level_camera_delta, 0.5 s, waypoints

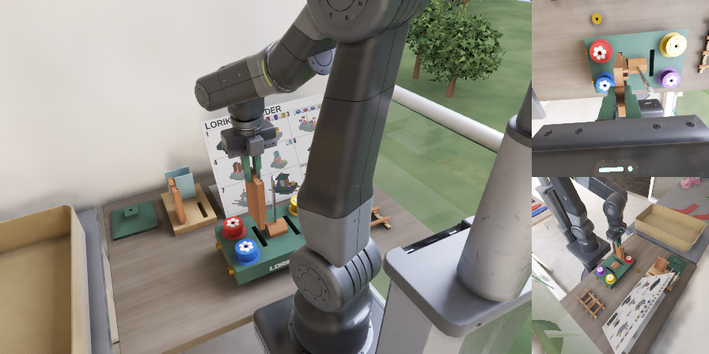R -58 471 687, 0 100 0, 91 0 41, 12. Base. Camera 738, -3 57 82, 100 6 0

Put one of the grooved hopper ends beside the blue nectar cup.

R505539494500498499488 B501500500
